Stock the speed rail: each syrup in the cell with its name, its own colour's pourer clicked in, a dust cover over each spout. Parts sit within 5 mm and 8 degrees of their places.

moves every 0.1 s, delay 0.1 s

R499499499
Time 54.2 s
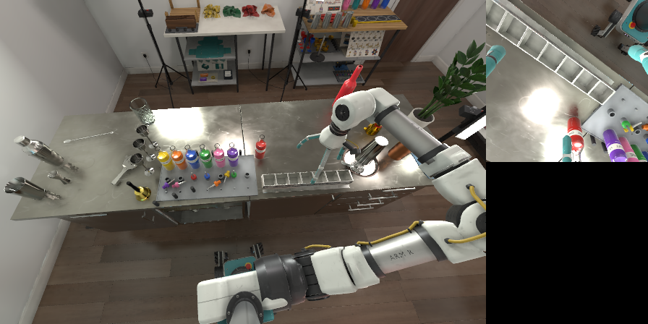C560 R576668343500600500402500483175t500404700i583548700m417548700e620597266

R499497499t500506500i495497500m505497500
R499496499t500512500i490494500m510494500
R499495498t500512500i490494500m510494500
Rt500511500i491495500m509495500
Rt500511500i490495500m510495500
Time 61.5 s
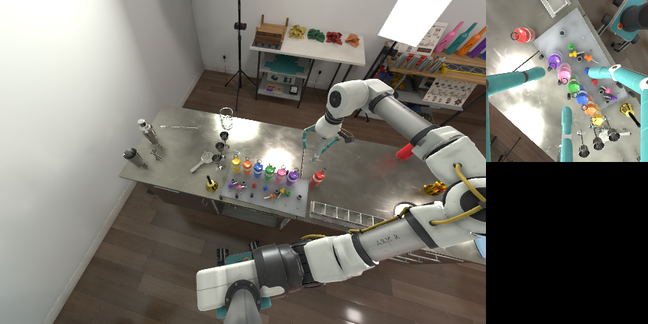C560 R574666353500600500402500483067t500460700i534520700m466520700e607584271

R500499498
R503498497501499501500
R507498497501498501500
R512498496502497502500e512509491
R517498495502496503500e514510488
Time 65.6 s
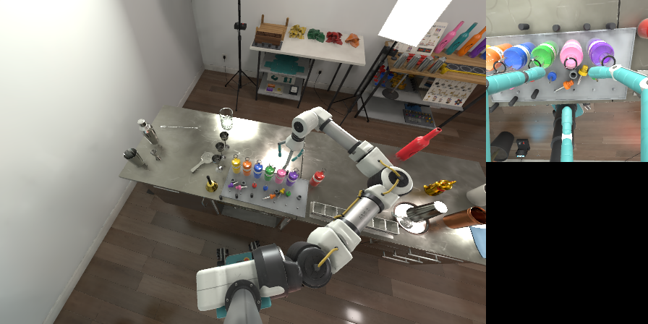C560 R557717373495600498567502426067t500460700i534520700m466520700e621646310

R500497502e498497502
Re499499501
hold
hold
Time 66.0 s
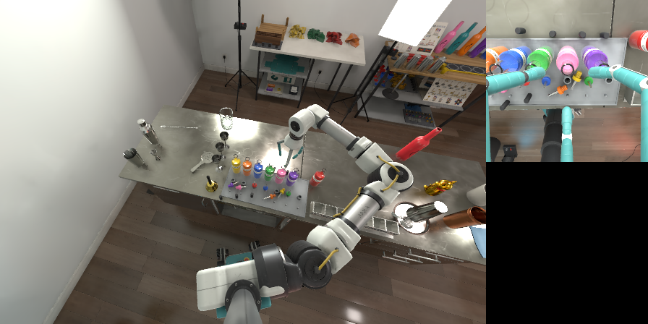C560 R558717375500600500570500429067t500460700i534520700m466520700e620643311

hold
R499510498
R499522498
R500536497
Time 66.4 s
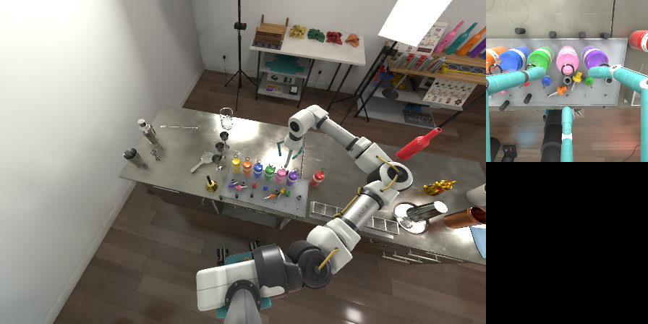C560 R558718375500600500570500429067t500460700i534520700m466520700e620643311

R500543497
R500547497501499500500
R499548497
R499548498
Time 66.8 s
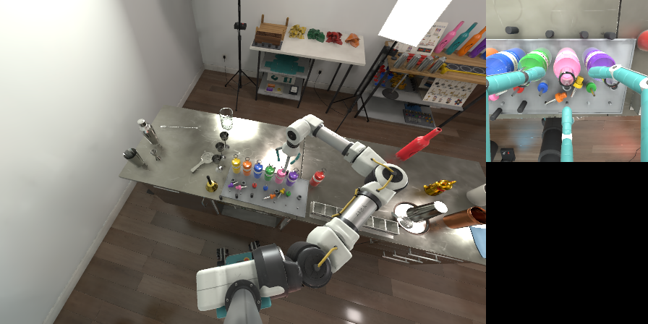C560 R558733374500600500571500429067t500460700i534520700m466520700e620648311

R499548498e497512504
R499547498e497513505
R499545498e496514506
R499538498e497513504
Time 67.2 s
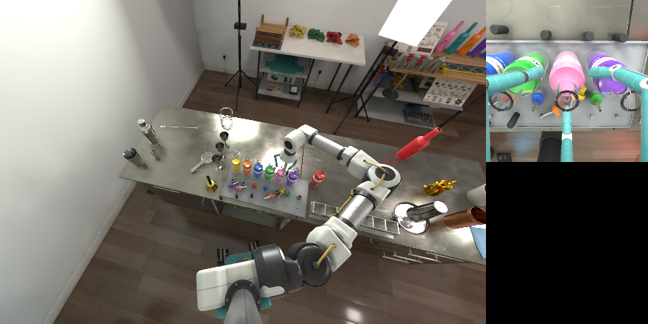C560 R558750374500600500571500429067t500460700i534520700m466520700e619653313

R500530499
R499517499
hold
hold
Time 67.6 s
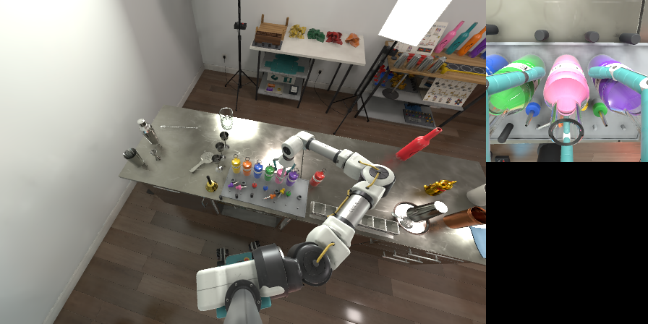C560 R558759374500600500571500429067t500460700i534520700m466520700e617656315

hold
hold
Rt500505500i495497500m505497500
hold
Rt500505500i495497500m505497500
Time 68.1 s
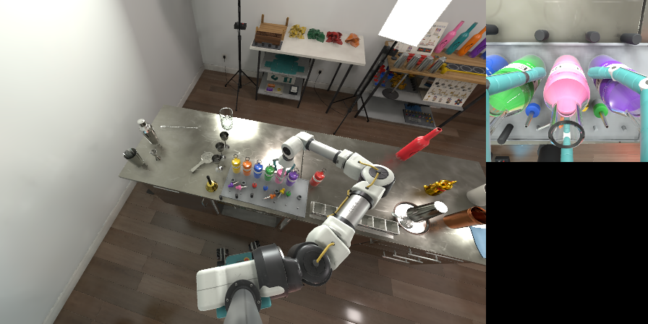C560 R558760374500600500571500429062t500462700i532519700m468518700e618656315

Rt500505500i495497500m505497500
Rt500505500i495497500m505497500
Rt500506500i499499500m505497500
Rt500505499i494496498m506497498
Rt500509497i487493496m512493496
Rt500513496i482490494m517490494
Ri483490495m517490495
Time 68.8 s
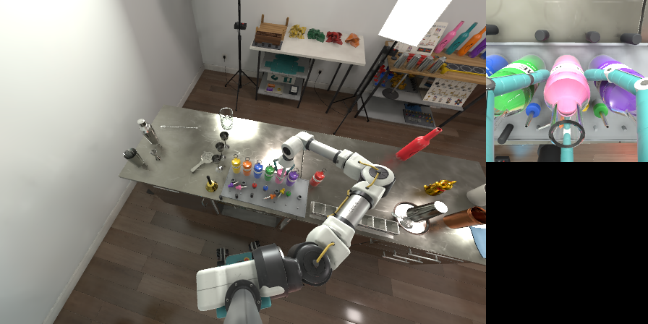C560 R558760374500600500571500429051t500468699i528516699m473516699e618656315

R499491498
R499479498i484491496
R499462499
R498445499
R498432498
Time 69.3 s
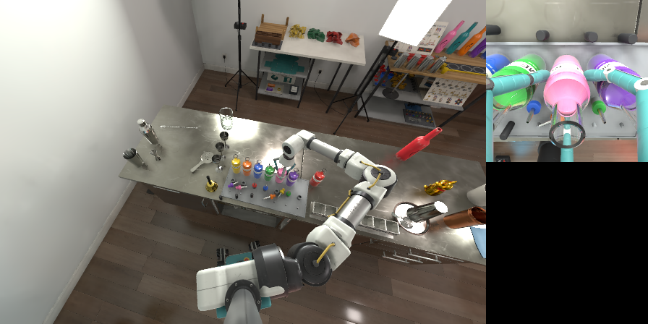C560 R558755374500600500571500429050t500468699i527516699m473516699e618655313

R498426499
R499425498e504479493
R499426498e502477494
R502428497
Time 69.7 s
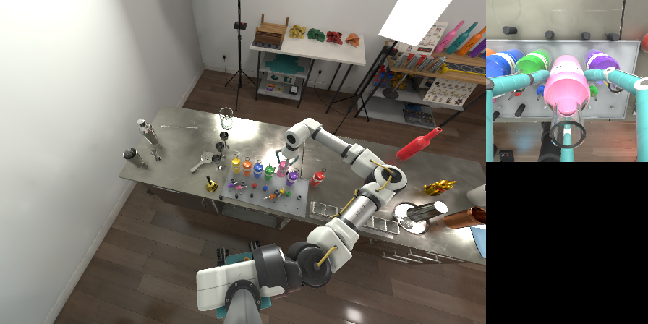C560 R558733374500600501571501429050t500468699i527516699m473516699e620649311

R507432494
R516441489
R526455484
R538472478
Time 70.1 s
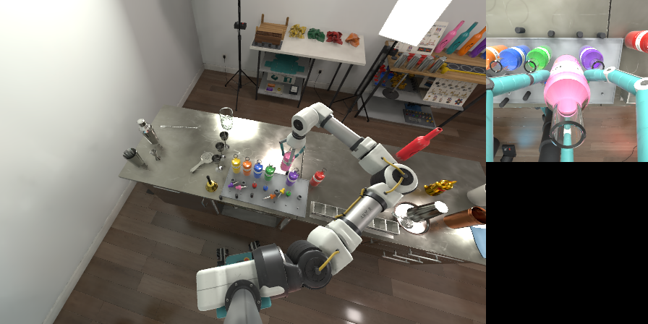C560 R561710373500600501571501429050t500468699i527516699m473516699e622642307

R549489473
R556501469
R559509467
R559513467
